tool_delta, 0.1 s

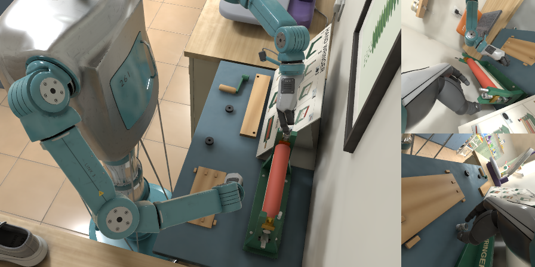R 113 1115 589, 26 97 -3, 10 0 99, 18, tips 15 24 125, 15 70 125, 6 44 74. L 245 881 702, 28 96 -8, 27 0 96, 34, tips 15 -12 124, 15 -81 126, 6 -42 70. Base. Camera 1145, 0 80 60, 100 0 0

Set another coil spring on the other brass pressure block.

R500500500500500500501t500499499i500500500m501500500 L500500500500500500508t500505500i500495500m500498503
